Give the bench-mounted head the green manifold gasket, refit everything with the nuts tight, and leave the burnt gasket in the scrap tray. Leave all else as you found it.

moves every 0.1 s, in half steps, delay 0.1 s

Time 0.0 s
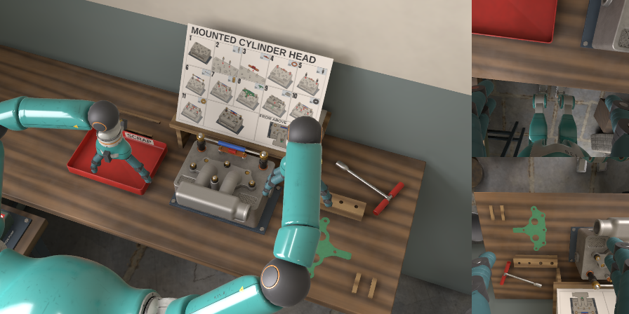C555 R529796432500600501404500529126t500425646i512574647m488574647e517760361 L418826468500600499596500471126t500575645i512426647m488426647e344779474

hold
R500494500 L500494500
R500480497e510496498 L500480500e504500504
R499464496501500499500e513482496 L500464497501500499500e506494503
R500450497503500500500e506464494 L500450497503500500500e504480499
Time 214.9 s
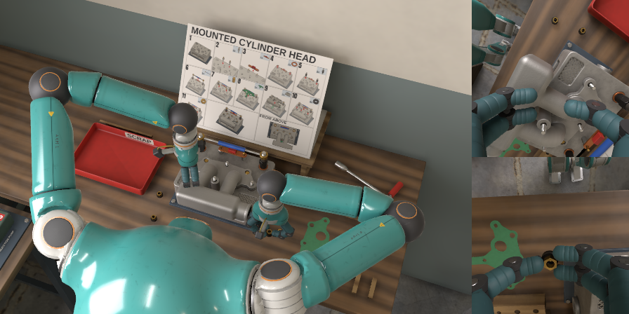C555 R516851433500600500407500536009t500484630i512511631m488511631e585790407 L465826466500600500474500597028t500523629i512478631m488478630e396742469

R498554501 L536492502499432498500e538484494
R500554500 L536492502499430498500
R500554500 L535490505500432500500
R500552500501500502500 L534490503500432500500
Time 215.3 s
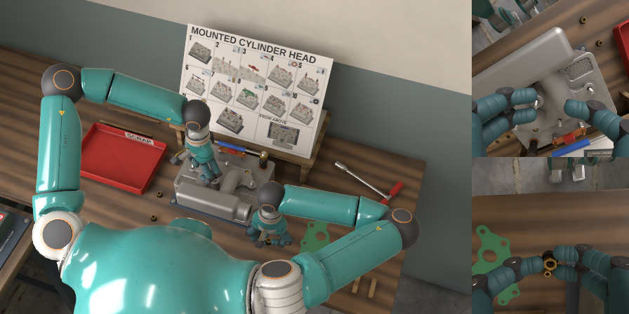C555 R516863433500600500406501535009t500484630i512511631m488511631e584798406 L473824467500600500430500571028t500523629i512478631m488478630e404739468

R499552498 L530494502500440500500
R498550499 L525494501502454499500
R498538501 L517496501500470500500
hold
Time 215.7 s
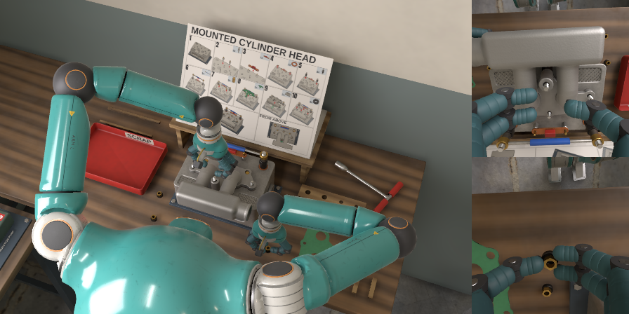C555 R516873433500600499406500535009t500484630i512511631m488511631e583804405 L479822468500600500408500538028t500523629i512478631m488478630e409737466

hold
hold
R500500500
hold
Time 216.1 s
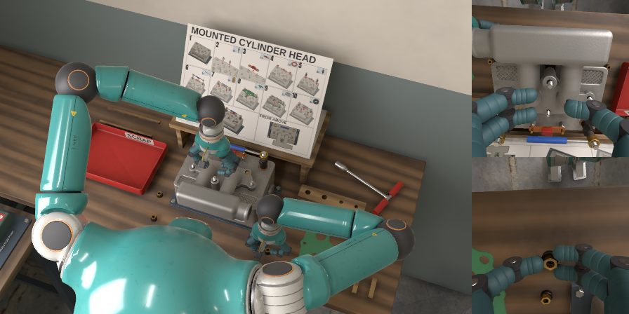C555 R516875433500600500406500535009t500484630i512511631m488511631e583804405 L480822468500600500407500536028t500523629i512478631m488478630e409737467

Lt500500501m500500501
Lt500506506i500495505m500494506
Lt500519515i500478515m500478515
Lt500540517i500459517m500460517
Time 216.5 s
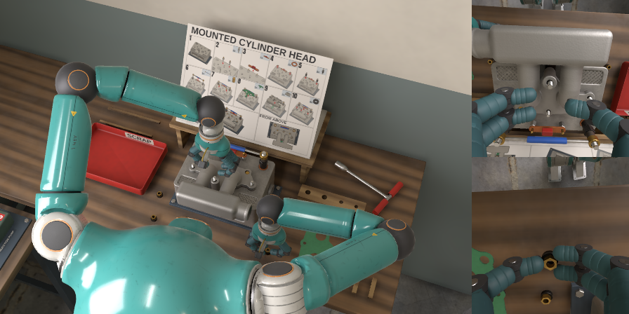C555 R516875433500600500406500535009t500484630i512511631m488511631e583804405 L480822468500600500407500536040t500529636i512473637m488472637e409737467

Lt500544511i500454510m500455510
Lt500530503
Lt500514499i500485498
Lt500507498i500495499m500494499
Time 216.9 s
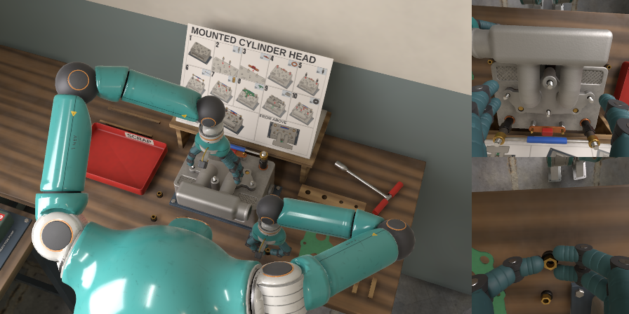C555 R516875433500600500406500535009t500484630i512511631m488511631e583804405 L479822468500600500407500536125t500571647i512428647m488428647e409737467

hold
R500502500 L500504500
R500516500 L502520499
R500528500 L502538501
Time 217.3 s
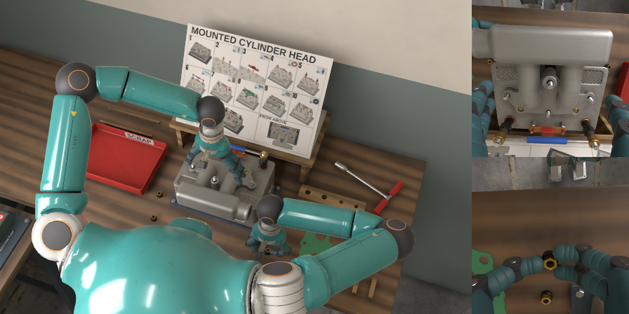C555 R516876433500600500406500535009t500484630i512511631m488511631e583805405 L480824468500600500407500536126t500575646i512426647m488425647e410738467

R500528500 L502544501
R500522500 L502540501
R500514500 L500538500
R500504500 L500538500
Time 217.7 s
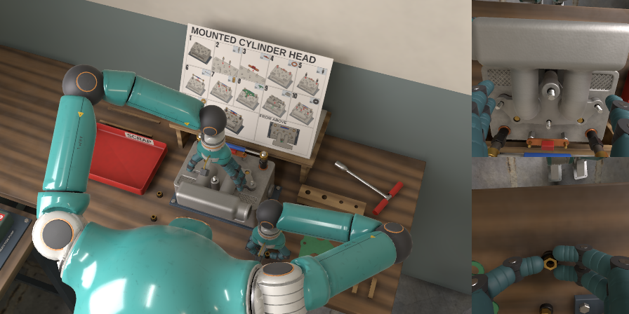C555 R516881433500600500406500535009t500484630i512511631m488511631e582808404 L480833468500600499407500536126t500575645i512426647m488425647e412742469

L500538500
L500534500
L500520500
hold
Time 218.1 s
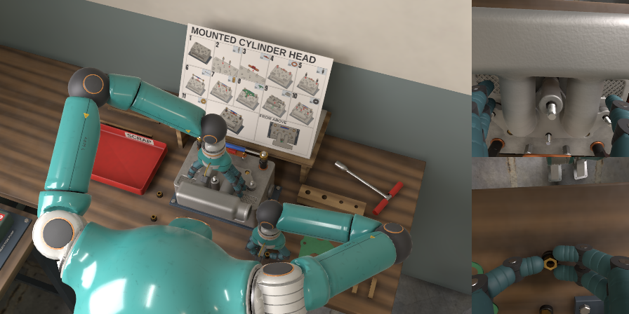C555 R516881433500600500406500535009t500484630i512511631m488511631e582808404 L480840468500600499407500536126t500575646i512426647m488425647e414746470

hold
L500500500
Rt500506497i500496498m500496498
Rt500502499i500499499m500498499
Rt500499500i500501500m500501500
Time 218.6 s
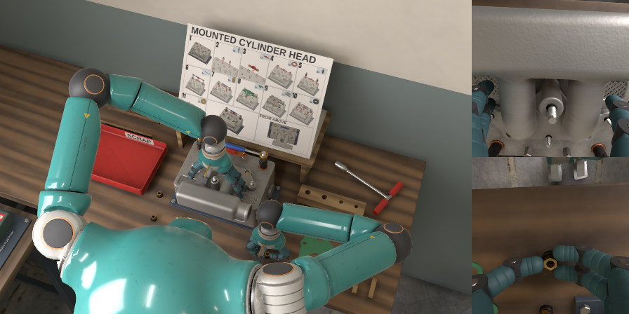C555 R516881433500600500406500535009t500484630i512511631m488511631e582808404 L480840468500600500407500536126t500575646i512426647m488425647e414746470

Rt500497500i500502500m500502500
Rt500496500i500504500m500504500
Rt500493500i500509500m500509500
Ri500509500m500509500
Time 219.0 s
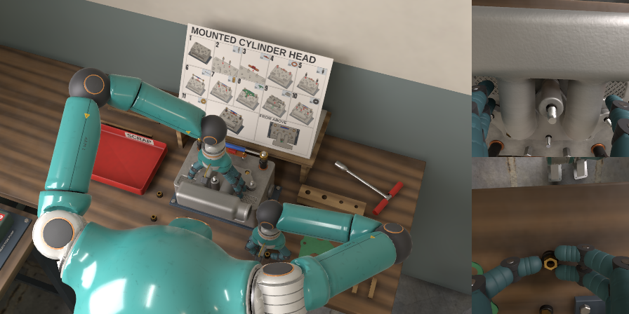C555 R516881433500600500406500535017t500481630i512515631m488514631e582808404 L480840468500600500407500536126t500575646i512426647m488425647e414746470

hold
Rt500499500
hold
hold
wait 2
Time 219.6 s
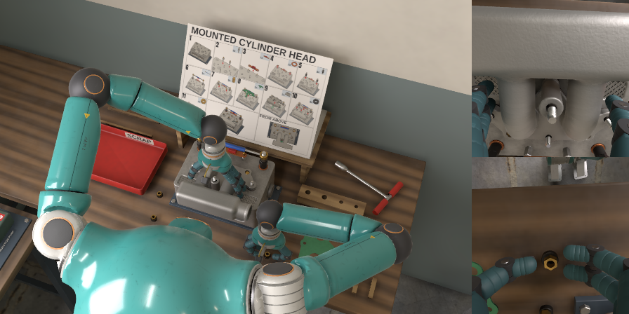C555 R516881433500600500406500535027t500477630i512521631m488521631e582808404 L480840468500600500407500536126t500575646i512426647m488425647e414746470

R500504500
R500508500
hold
hold
Rt500497500i500503500m500503500 Lt500496500i500504500m500505500
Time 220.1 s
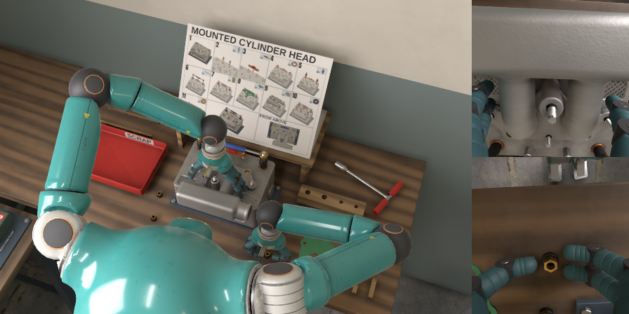C555 R516882433500600500406500535028t500477629i512522631m488521631e582808404 L480840468500600500407500536126t500575646i512427647m488427647e414746470

Rt500496500i500504500 Lt500495500i500505500
Lt500495500
Rt500497500i500503500m500502500 Lt500496499i500503499m500503499
Ri500503500m500502500 Lt500496500i500504500m500503500
Rm500502500 Li500504500m500504500
Lt500497500i500505500m500504500
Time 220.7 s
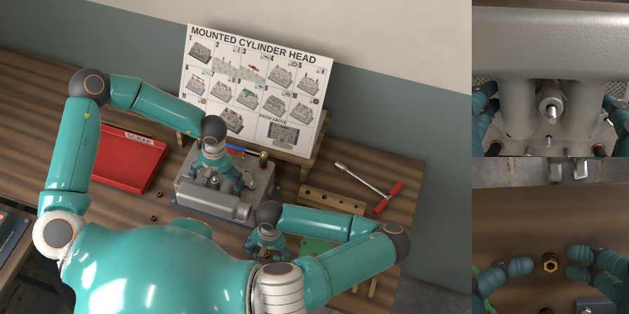C555 R516882433500600500406500535035t500473629i512526630m488525631e582808404 L480840468500600500407500536116t500567646i512435647m488434647e414746470

Lt500497500m500504500
Ri500499500m500501500 Lt500497500i500504500m500504500
Rt500500501 Lt500497500i500504500m500504500
Rt500501501 Lt500497500i500504500
Rt500501500m500499500 Lt500497500i500504500m500504500
Rt500505499i500497499m500496499 Lt500502500i500499500m500504500
Rt500508497i500495498m500494498
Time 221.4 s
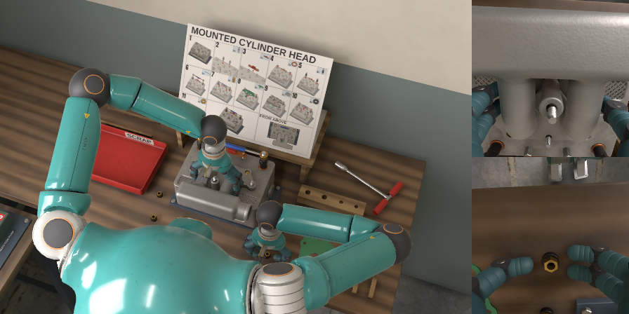C555 R516882433500600500406500535034t500474629i512525630m488525630e582808404 L480840468500600500407500536105t500563645i512440647m488441647e414746470

Rt500500501i500499500m500500501 Lt500493501i500505500
Rt500497501i500501501m500502501 Lt500478501i500517501m500514501
Lt500465500i500527501m500525501
Lt500463498i500529500m500529500
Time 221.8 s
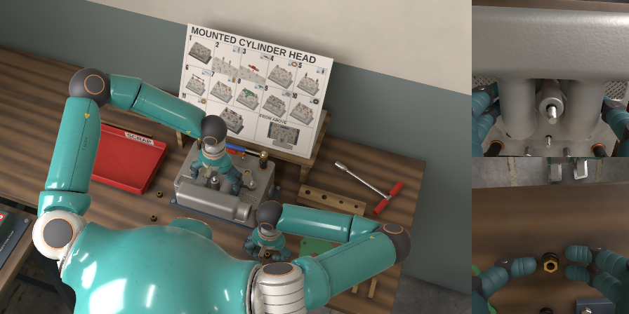C555 R516882433500600500406500535032t500475629i512524630m488524631e582808404 L480840468500600500407500536101t500560646i512442647m488442647e414746470

L500496500t500463498i500531500m500530500
L500486500
L502476499
L502466499
L502462499
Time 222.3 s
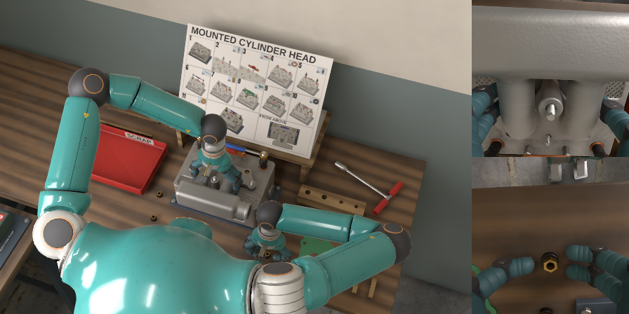C555 R516882433500600500406500535033t500474629i512524631m488524631e582808404 L480838468500600499407500536101t500560646i512442647m488442647e413744470

L500444500
L500434500
L500428500
L500432500
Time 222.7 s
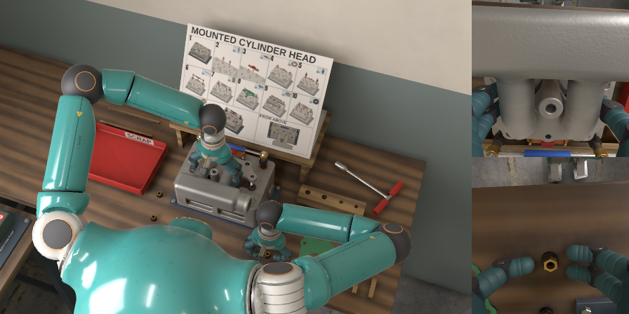C555 R516882433500600500406500535033t500474629i512524631m488524631e582808404 L480827468500600500407500536101t500560646i512442647m488442647e410739467

L497432503
R500498500 L488440508
R500476500e504482507 L464458527
R500452500e507468509 L440480544e439496498
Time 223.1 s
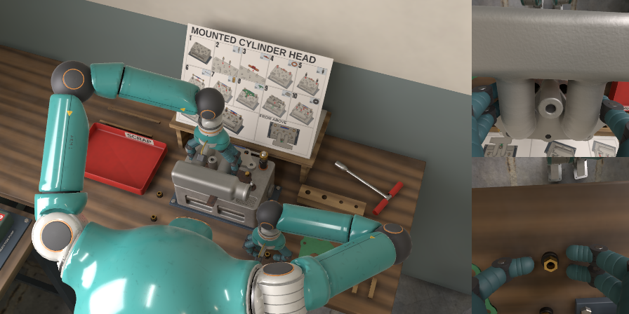C555 R516881433500600500406500535033t500474629i512524631m488524631e583807405 L478814469500600500407500536101t500560646i512442647m488442647e404734465

R498440501e505464509 L426494554e432502500
R493436504 L426494554e429508499
R481434514 L428496553e435510497
R465428524 L428496553e440508494
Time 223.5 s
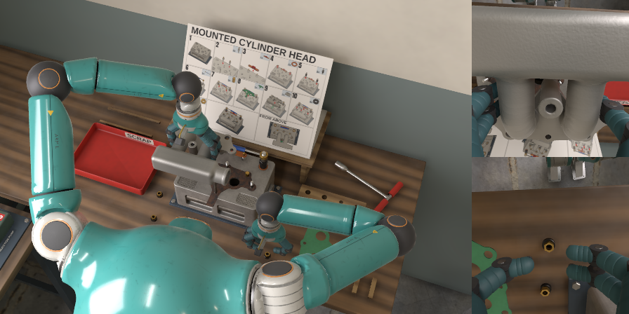C555 R514866434500600500406500535033t500474629i512524631m488524631e583799408 L461813482500600499407500536101t500560646i512442647m488442647e390736465

R451424534 L426496556
R447422540 L424496556
R445422540 L426496554
R445422540 L428494553
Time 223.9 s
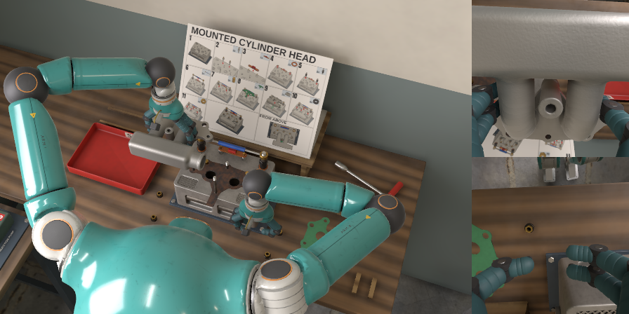C555 R504851442500600500407500535033t500474629i512524631m488524631e574792421 L446813493500600499407500536101t500560646i512442647m488442647e377739464

R445420540 L430494553
R443422541 L428496553
R441426541499500498500 L426494554
R442434543 L428494553
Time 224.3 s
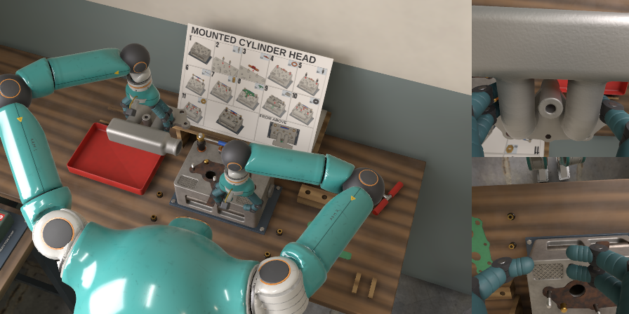C555 R492834451500600500407500536033t500474629i512524631m488524631e561783433 L430813505500600499407500536101t500560646i512442647m488442647e369743462

R438460546 L430494553
R440494544 L433496550e482508495
R460526528 L445494542e488504495
R483544513 L462492529e493504498
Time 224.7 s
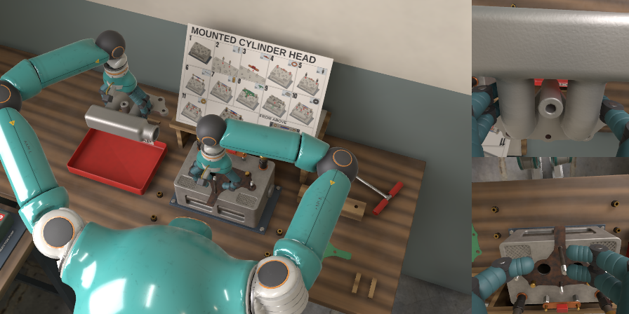C555 R479828460500600499407501536033t500474629i512524631m488524631e548782440 L415814516500600499407500536101t500560646i512442647m488442647e365746461

R497550503 L483492513502500499500e493504498
R499548498 Le498500499
R501530498
L502492499
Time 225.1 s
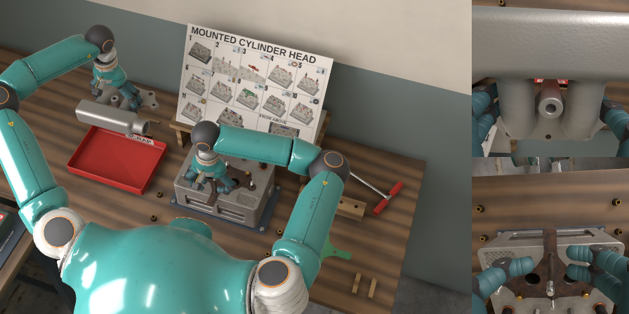C555 R478838461501600499407501536033t500474629i512524631m488524631e548787440 L411814519500600500407500536101t500560646i512442647m488442647e364746461

hold
hold
R499500498
hold
hold
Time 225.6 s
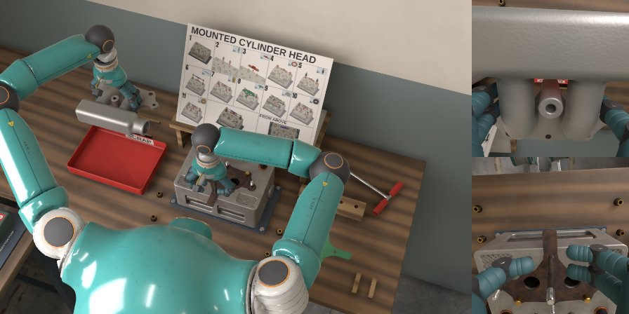C555 R478838461500600500407500536033t500474629i512524631m488524631e548787440 L411814519500600500407500536101t500560646i512442647m488442647e364746461

L501494498
hold
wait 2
R499520498
R498540499501502502500
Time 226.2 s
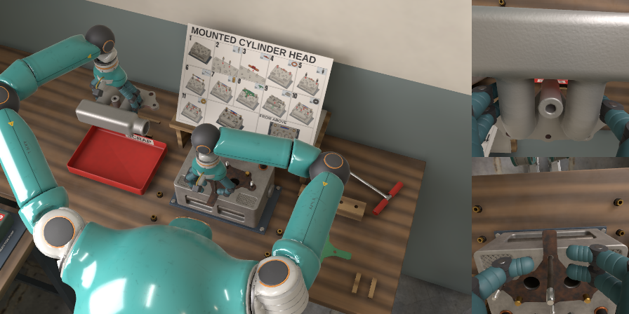C555 R478840461500600500407500536033t500474629i512524631m488524631e548788440 L411813519500600500407500536101t500560646i512442647m488442647e364746461

R498548501
R500542500
R502534499
R499524498
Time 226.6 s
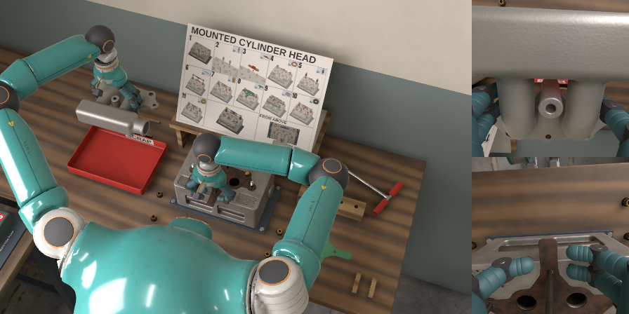C555 R478849461500600500407500536033t500474629i512524631m488524631e548793439 L411814519500600500407500536101t500560646i512442647m488442647e364746461

R500514500
hold
hold
hold
Rt500506500i500495500m500496501
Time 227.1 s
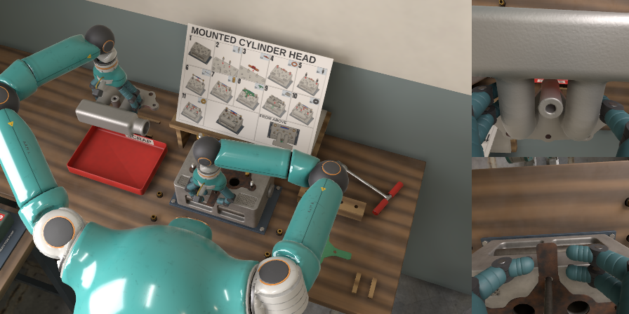C555 R477851461499600500407499536033t500474629i512524631m488524630e548794439 L411814519500600500407500536101t500560646i512442647m488442647e364746461

hold
Ri500495500
Rt500503500i500495500m500496501
Rt500502500i500495500m500496501
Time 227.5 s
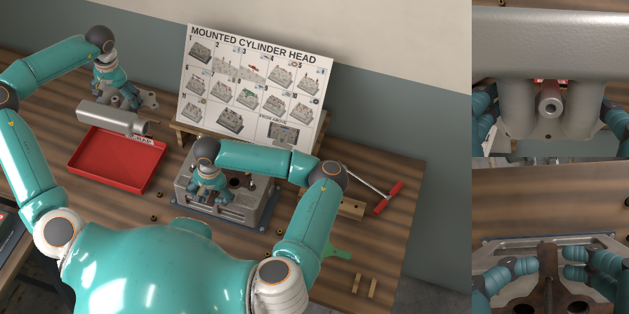C555 R477851461499600500407499536022t500480630i512518631m488519630e548794439 L411814519500600500407500536101t500560646i512442647m488442647e364746461

Rt500502500i500495500m500496501
Rt500497500i500495500m500496501
R501502498i500495500m500496501
Ri500499500m500496501
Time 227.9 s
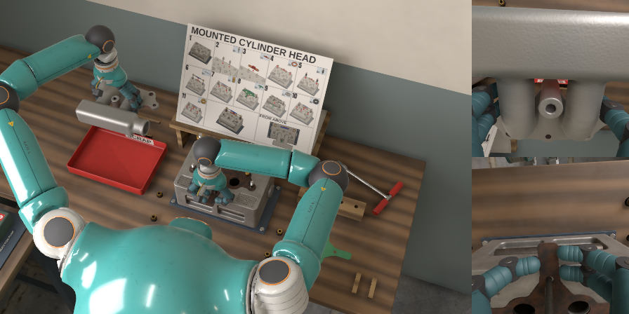C555 R477851461499600500407499536018t500479630i512513631m488515630e548794439 L411814519500600500407500536101t500560646i512442647m488442647e364746461

Ri500501500m500496501
Rm500496501
Rm500496501
Rm500496501
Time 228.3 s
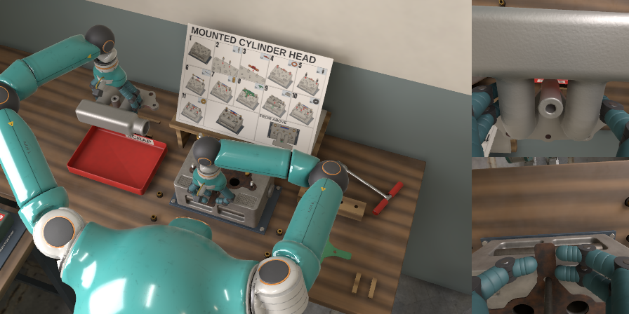C555 R477851461499600500407499536019t500477630i512514631m488511630e548794439 L411814519500600500407500536101t500560646i512442647m488442647e364746461

Rt500505499i500498499m500499500
Rt500508498i500496498m500498499
Rt500510496i500494497m500497497
R501498498t500507498i500497499m500496498
R502490499t500503499i500498499m500497498
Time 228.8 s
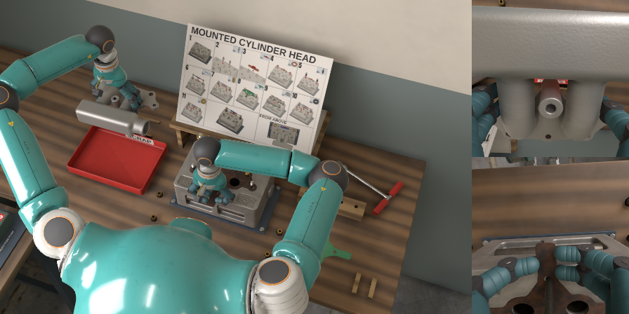C555 R478851461500600500407499536015t500480629i512512630m488512630e548794439 L411814519500600500407500536101t500560646i512442647m488442647e364746461

R502482499
R502476499m500496498
R499472498
R500464500
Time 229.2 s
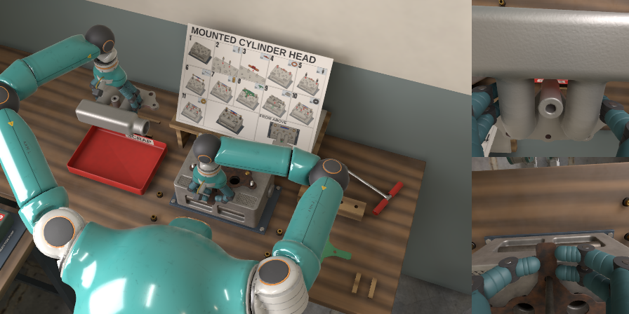C555 R478847461500600500407500536015t500480630i512513630m488513630e548791440 L411813519500600500407500536101t500560646i512442647m488442647e364746461

R502454499
R502446499
R501442498
R502440499499500498500e497458503
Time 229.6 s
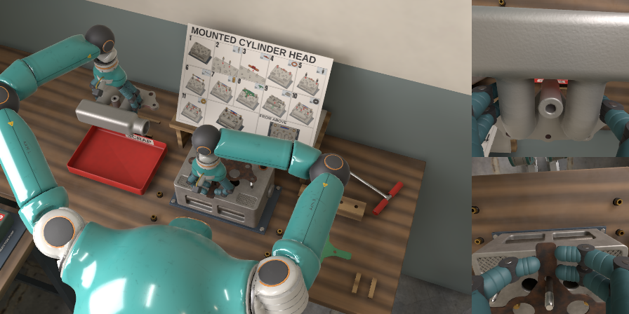C555 R478835461499600500407499536015t500480630i512513630m488513630e548785440 L411813519500600500407500536101t500560646i512442647m488442647e364746461

R502444499
R502448499
R501462498
hold
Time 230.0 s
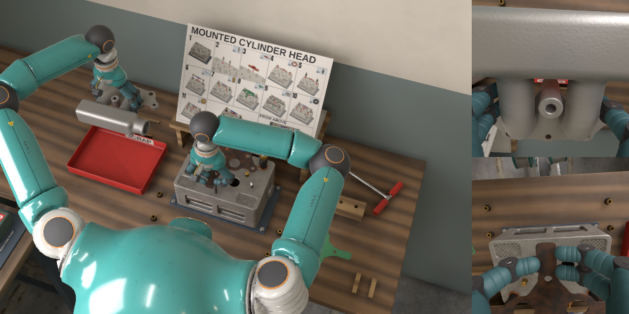C555 R478825461500600500407500536015t500480630i512512630m488512630e548778441 L411814519500600500407500536101t500560646i512442647m488442647e364746461

R500496500
hold
hold
B500502502
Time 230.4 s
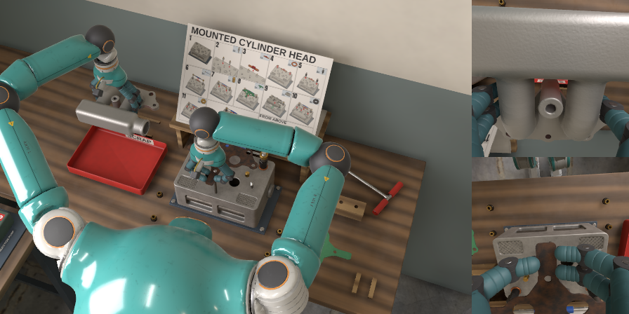C555 R478823461500600500407500536015t500480630i512512630m488512630e548778441 L411814519500600500407500536101t500560646i512442647m488442647e364746461

R499500498 B501507509
B503514518
B505521527
B506526535
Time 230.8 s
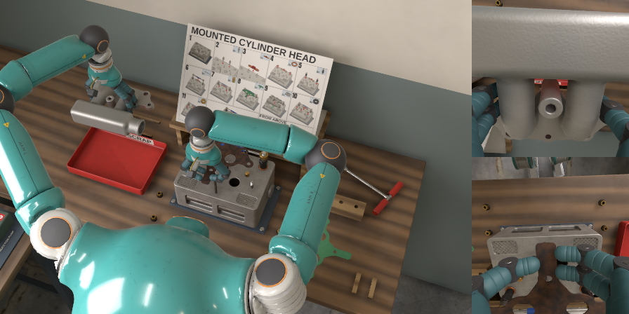C555 R471823464500600500406500533015t500480630i512512630m488512630e539778447 L403813518500600500405500532101t500560646i512442647m488442647e355746459

B506530541
B507533544
B507534545
B507533544
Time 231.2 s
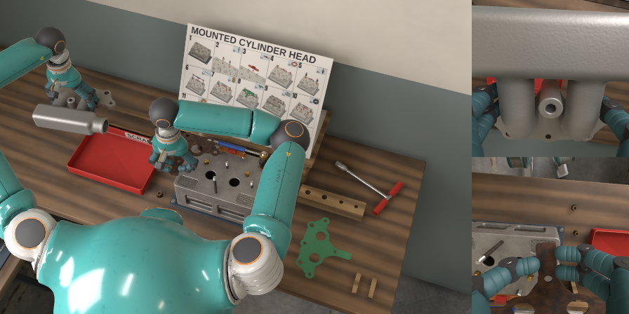C555 R447823471500600500402500521015t500480630i512512630m488512630e516778464 L372813517500600500402500520101t500560646i512442647m488442647e332746451

B506531541
B506527536
B505522529
B503515520
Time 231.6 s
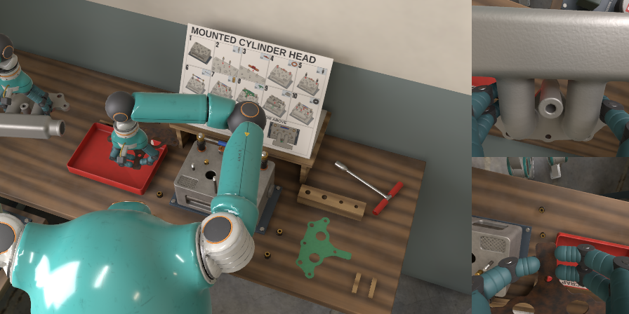C555 R423824475500600500400500509015t500480630i512512630m488512630e495778475 L344814512500600500400500509101t500560646i512442647m488442647e313746442

B502508511
hold
hold
hold
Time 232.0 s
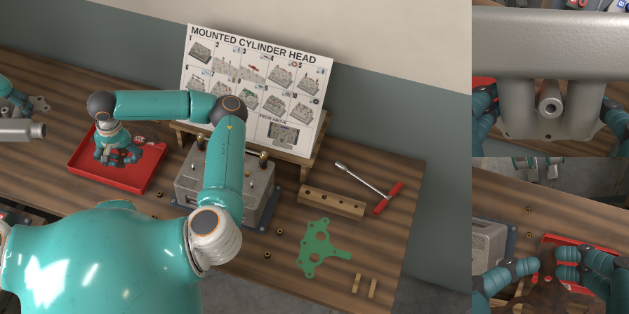C555 R418824476500600500400500506015t500480630i512512630m488512630e491778477 L337814510500600500400500506101t500560646i512442647m488442647e310746441

hold
hold
hold
hold
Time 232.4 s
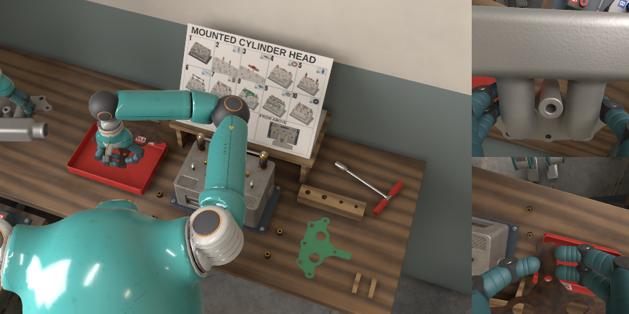C555 R418824476500600500400500506015t500480630i512512630m488512630e491778477 L337814510500600500400500506101t500560646i512442647m488442647e310746441

hold
R488518512500504500500
R471538525500510500500
R459556539500516500500
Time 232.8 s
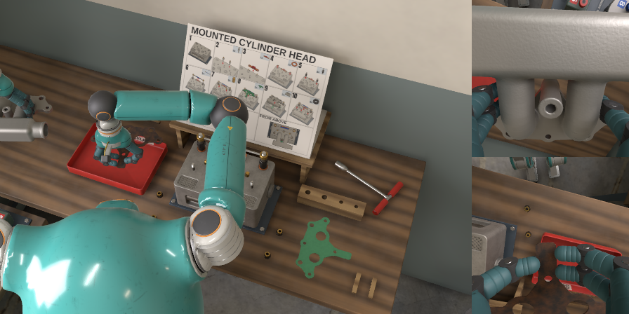C555 R415828478500600500400500510015t500480630i512512630m488512630e488780477 L337813510500600500400500506101t500560646i512442647m488442647e310746441

R452564546500518500500
R448570548502520500500
R448572548502520500500
R448570548502520502500
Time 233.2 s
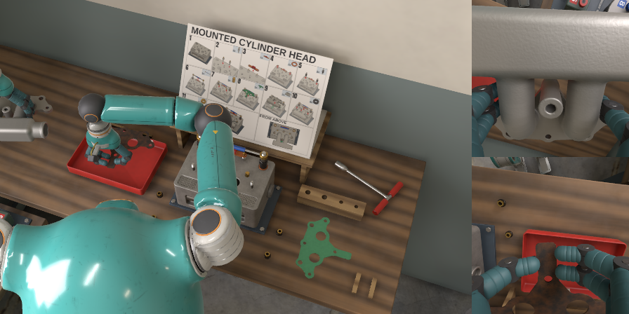C555 R405842489501600499403501524015t500480630i512512630m488512630e477788477 L337814510500600500400500506101t500560646i512442647m488442647e310746441

R452566546502518502500
R461554539502514500500
R473540527502510500500
R486520514502506502500
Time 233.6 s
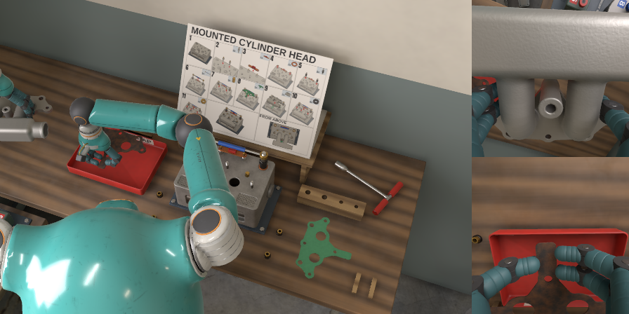C555 R396854498501600500406501535015t500480630i512512630m488512630e466793475 L337814510500600500400500506101t500560646i512442647m488442647e310746441

R496506504
hold
Rm500495497
hold
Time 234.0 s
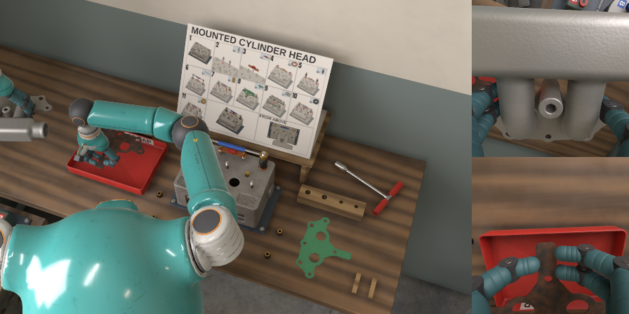C555 R395855498500600500407500536015t500480630i512512630m488512630e466794474 L337814510500600500400500506101t500560646i512442647m488442647e310746441

hold
hold
R502498500
hold
hold
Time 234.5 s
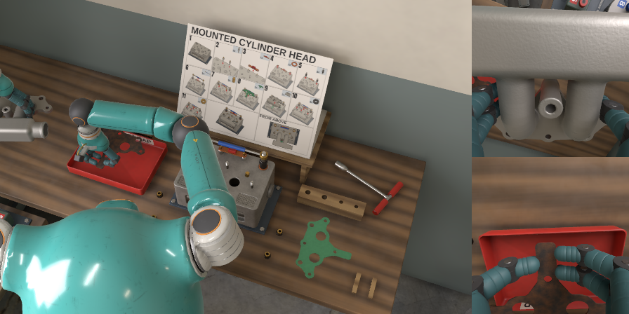C555 R396855498500600500407500536015t500480630i512512630m488512630e466794475 L337814510500600500400500506101t500560646i512442647m488442647e310746441

R500498500
hold
R502510504
R504528512500502500500
R507544520
R507550522
